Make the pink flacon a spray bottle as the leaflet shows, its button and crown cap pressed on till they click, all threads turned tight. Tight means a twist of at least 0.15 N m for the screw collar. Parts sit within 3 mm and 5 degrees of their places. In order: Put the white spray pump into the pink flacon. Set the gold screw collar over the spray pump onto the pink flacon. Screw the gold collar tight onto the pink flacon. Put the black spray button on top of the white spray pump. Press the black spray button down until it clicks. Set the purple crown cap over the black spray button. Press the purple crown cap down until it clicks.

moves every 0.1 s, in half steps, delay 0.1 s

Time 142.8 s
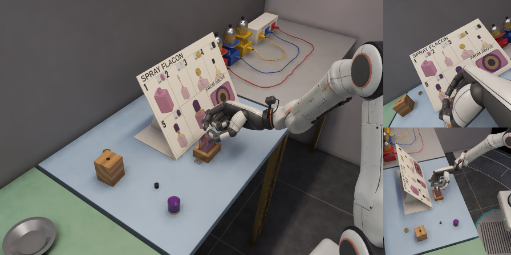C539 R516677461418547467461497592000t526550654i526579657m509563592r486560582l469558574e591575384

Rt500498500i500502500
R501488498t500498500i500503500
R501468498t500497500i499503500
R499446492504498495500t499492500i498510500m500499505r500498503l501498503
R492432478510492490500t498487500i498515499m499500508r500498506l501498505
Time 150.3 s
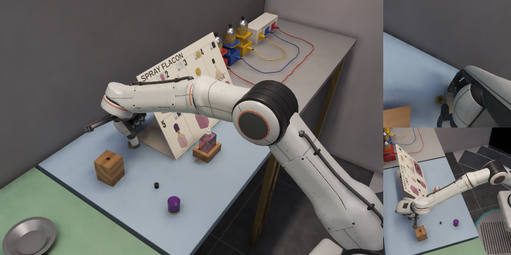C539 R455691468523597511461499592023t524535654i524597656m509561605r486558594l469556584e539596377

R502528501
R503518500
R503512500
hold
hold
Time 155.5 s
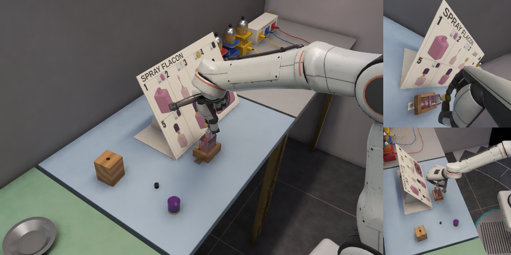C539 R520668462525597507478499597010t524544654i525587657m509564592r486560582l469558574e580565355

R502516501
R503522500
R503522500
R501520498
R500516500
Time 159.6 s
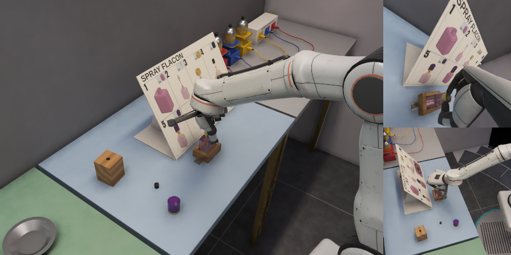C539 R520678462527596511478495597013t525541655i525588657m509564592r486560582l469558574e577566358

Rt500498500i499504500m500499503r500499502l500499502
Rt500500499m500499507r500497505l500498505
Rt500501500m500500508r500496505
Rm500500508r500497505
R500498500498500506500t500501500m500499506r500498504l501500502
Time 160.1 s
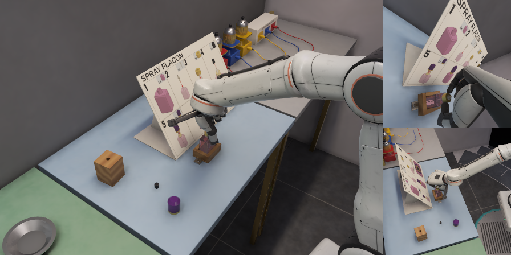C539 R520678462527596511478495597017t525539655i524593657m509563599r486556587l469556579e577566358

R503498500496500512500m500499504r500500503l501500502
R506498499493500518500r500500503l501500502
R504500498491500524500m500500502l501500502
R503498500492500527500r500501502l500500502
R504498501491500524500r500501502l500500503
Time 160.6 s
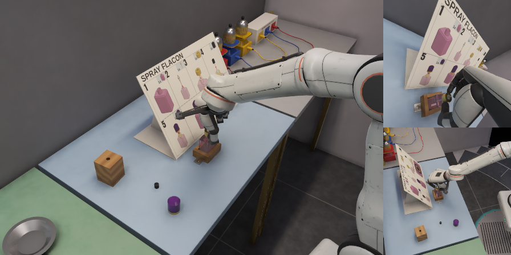C539 R519678462513599506478497598016t525540654i524593657m509561605r486556591l470556582e580565357

R504498501492500519500r500501502
R503498500496500515500
Rl501499501
hold
hold
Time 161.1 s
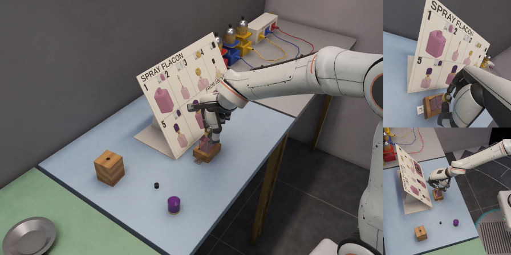C539 R519678462500600502478498598016t525540654i524593657m509561606r486557594l470555585e584565356

hold
hold
R500500500499500502500
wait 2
R501498498
hold
Rt500502500i501497500
Rt500505500i501495500
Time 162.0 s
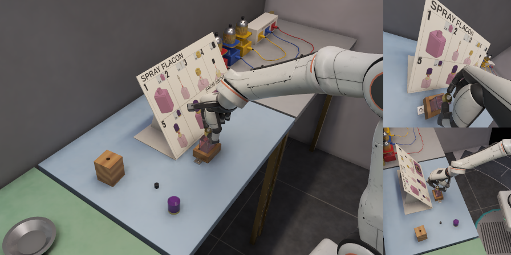C539 R519679462500600501478499598016t525540654i524593657m509561606r486557594l470555585e584565356

Ri501495500
Rt499499500i500495500
Ri500495500
Rt500500499i500498499
Rt501504499i501497498m500500497r500501498l500501498
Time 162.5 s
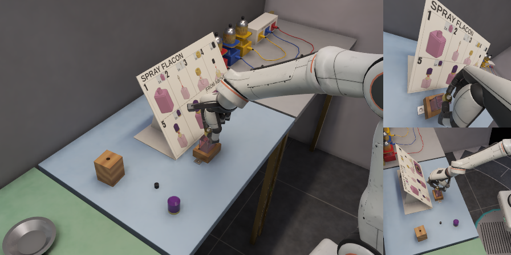C539 R519678462500600501478499598012t524541655i525587657m509561606r486557594l470555585e584565356

Rt501507498i501495497m500499495r500500496l501500496
Rt501507498i501494497r500500496l501501496
Rt500508498i501493497m500500495r500500496l501501496
Ri501493497m500500495r500500496l501501496
Rr500501496
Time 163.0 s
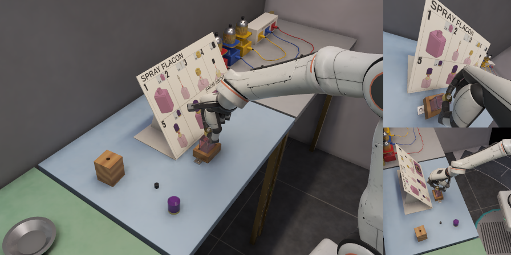C539 R519679462500600501478499598009t525543654i525586656m509561600r486557589l470556580e584565356

Rm500500496r500501496l500501497
Rm500500496r500501496l500501497
hold
Rm500501496r499501496l500501497
hold
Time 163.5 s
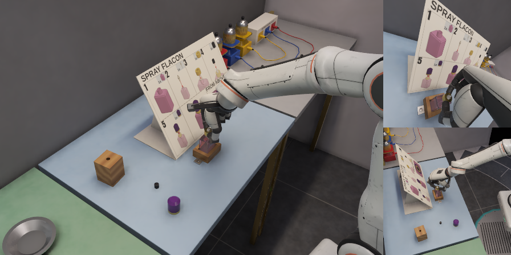C539 R519679462500600501478499598009t524544655i525586656m509561593r486558583l470558575e584565356

hold
Rm500502498r500502499l500501499
hold
hold
Rr499502499
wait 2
Rt501504498i501497498m500500502r500499502l500500501
Rt500496500i500504500m500500503r501498503l500499502
Rt498495500i501505500m500499504r501498504l501499503
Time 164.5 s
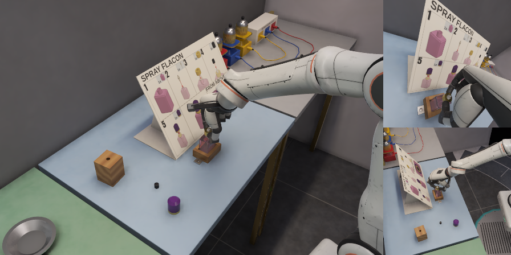C539 R519679462500600501478499598010t524544654i525586656m509564589r485561580l469560573e584565356

Rt493497500i506503500m500499504r500499503l501499503
Rt488502500i512498500r500500503l501500503
Rt486505500i514494500m500500503
Rt490507500i510493500r500500502
Rt497507500i502493499m500500502r500500502l500499501
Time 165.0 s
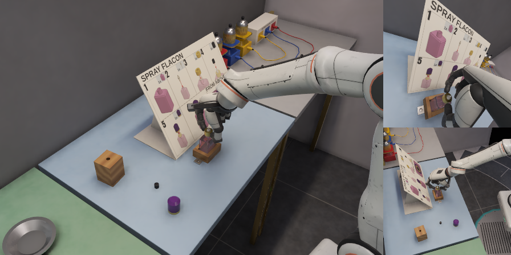C539 R519679462500600501478499598012t513542654i537587656m509563595r486559585l469559577e584565356

Rt504510499i496491498
Rt507510498i494490497m500500501l501499501
Rt508507498i495493497m500500501r500500501l501500501
hold
Rt508505497i494494496m500500501
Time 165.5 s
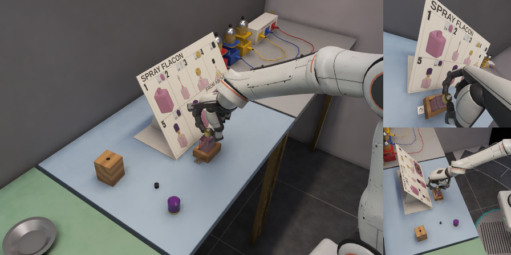C539 R519678462500600501478499598001t510549655i539580656m509563597r486559587l469558579e584565356

Rt509506497i494495496l500500501
Rt510506497i493495496r500499501
Rt511507497i494495496
Rt511507496i495494496m500500501
Rt510508496i496493496
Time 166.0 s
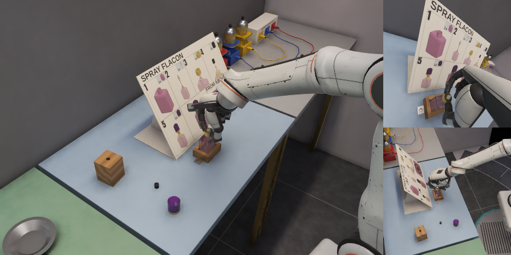C539 R519678462500600501478499598007t516545655i531584657m509563598r486558588l469558580e584565356

Ri497492496
Rt502499500i497501500
Rt500496500i499504500
Rt500496500i501505500
Rt496497499i504503499
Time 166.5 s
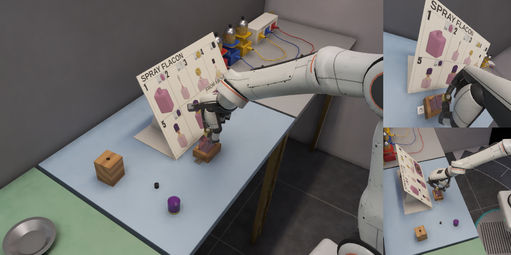C539 R519679462500600501478499598012t524542655i525587657m509563599r486558589l469558580e584565356

Rt490501500i509499500
Rt486504500i513495500
Rt487506500i512494500
Rt494507499i506494499
Rt502509498i499492498
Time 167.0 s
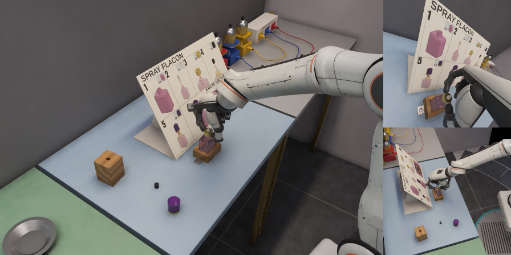C539 R519679462500600501478499598010t510543655i539586656m509563599r486558589l469558580e584565356

Rt507511498i494490497
Rt508508499
Rt507506499
R501500498t508506498i495494497
Rt508505497i494494496
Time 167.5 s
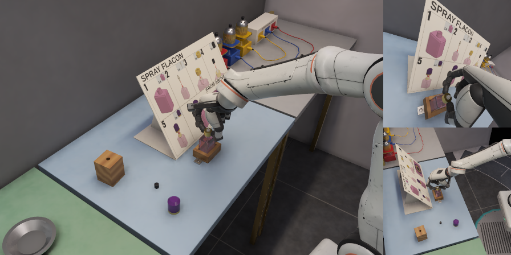C539 R519678462500600501478499598002t511549655i538581656m509563599r486558589l469558580e584565356

Rt509505497i493494496
Rt510506497i493494496
Rt511507497i494494496
Rt510508496i495493496
Rt509509496
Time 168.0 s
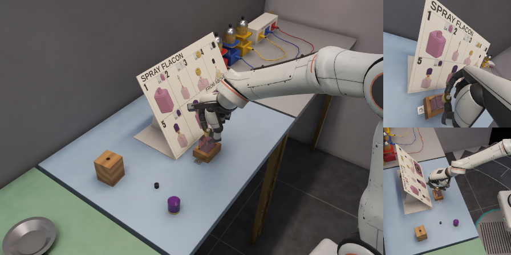C539 R519678462500600501478499598008t518545655i530585657m509563599r486558589l469558580e584565356

Rt503499500i497500500
Rt501497500i499503500
Rt500495500i499505500
Rt498497499i502504499
Rt493499500i508501500
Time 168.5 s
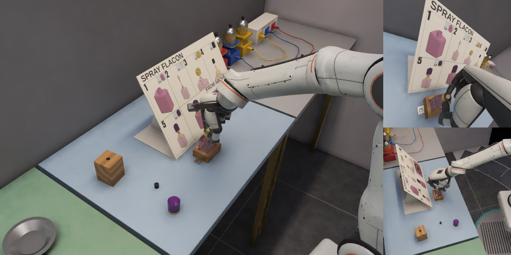C539 R519679462500600501478499598013t524541655i525588656m509563599r486558589l469558580e584565356

Rt487503500i513497500
Rt486506500i513494500
Rt491507500i508494500
Rt499508499i501492499
Rt505510498i495491497
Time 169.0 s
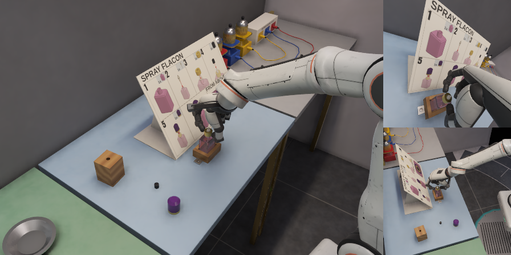C539 R519679462500600501478499598008t508545655i540585656m509563599r486558589l469558580e584565356

Rt507510497i494490496
Rt507507499i495493497
Rt508506498
Rt509505498i495494497
Rt510505497i494494496
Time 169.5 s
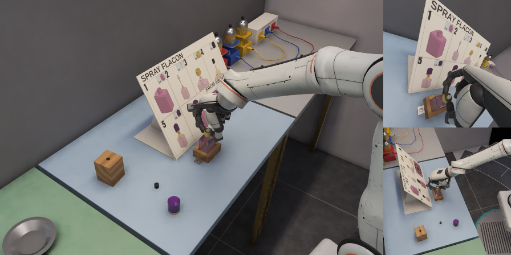C539 R519679462500600501478499598002t511549655i538581656m509563599r486558589l469558580e584565356

Rt510506497i493495496
Rt510507496i493494496
Rt509508496i494494496
Rt509508496i496493496
hold
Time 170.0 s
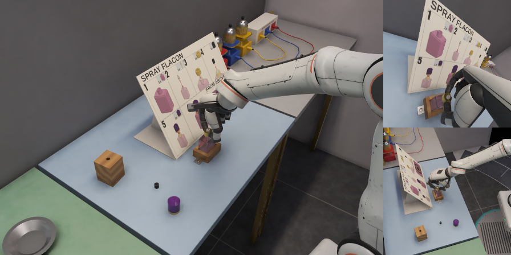C539 R519679462500600501478499598008t520544655i528585657m509563599r486558589l469558580e584565356

Rt502498500i499502500
Rt500495500i500505500
Rt499495500
Rt495498499i505502499
Rt489502500i510498500
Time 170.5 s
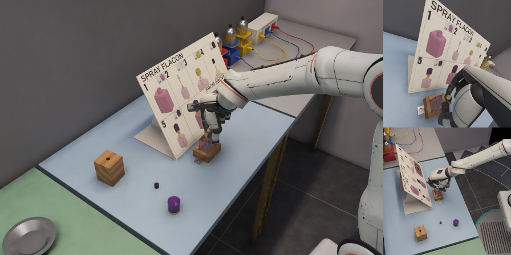C539 R519679462500600501478499598015t524540655i526589656m509563599r486558589l469558580e584565356

Rt485505500i513495500
Rt488507500i510494500
Rt495507499i504493499
Rt503509498i498492498
Rt507511498i494490497
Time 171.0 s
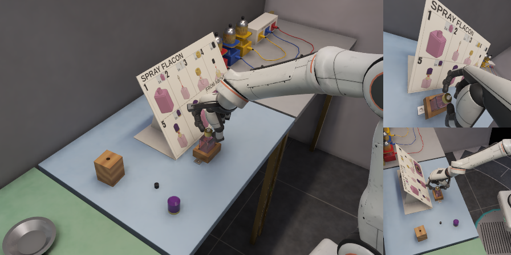C539 R519679462500600501478499598006t508546655i540584656m509563599r486558589l469558580e584565356

Rt508507498
Rt508506498i495493497
Rt509506498i496494497
Rt509506497i494494496
R501500498t510506497i494495496
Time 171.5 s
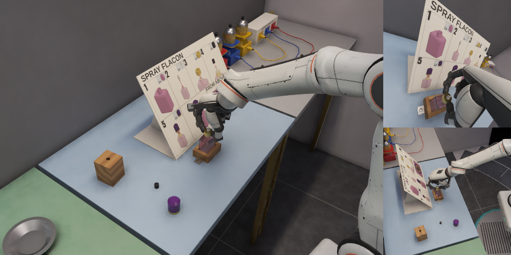C539 R519678462500600501478499598003t511548655i537581657m509563599r486558589l469558580e584565356

Rt511506497i494494496
Rt510507496i494494496
Rt509508496i495493496
Rt508509496
Rt503500500i498501500
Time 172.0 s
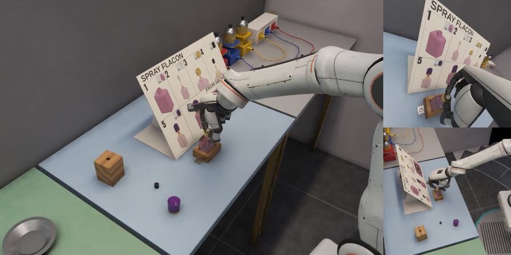C539 R519679462500600501478499598009t522544655i527585656m509563599r486558589l469558580e584565356

Rt500497500i499504500
Rt500496500i500505500
Rt496497500i503503500
Rt491500500i509500500
Rt486503500i513496500
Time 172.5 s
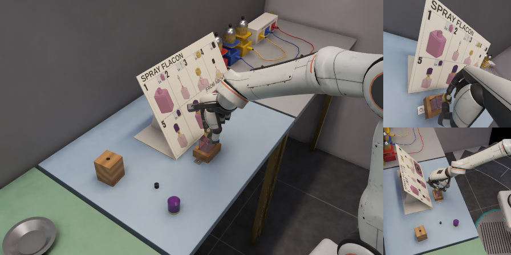C539 R519679462500600501478499598015t524540655i526590656m509563599r486558589l469558580e584565356

Rt487506500i513494500
Rt493507499i507494499
Rt500509499i499492498
Rt506510498i494490497
Rt507510498i494490497
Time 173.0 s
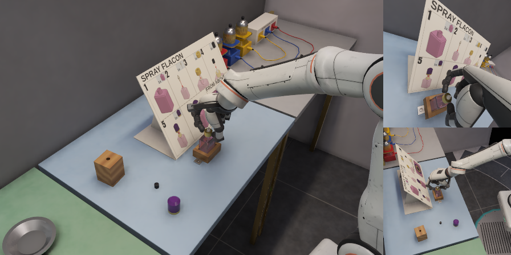C539 R519679462500600501478499598004t508547654i541583656m509563599r486558589l469558580e584565356

Rt508506498i496493497
Rt508506498i495494497
Rt509505497i494494496
Rt509505497i493495496
Rt511506497i494494496
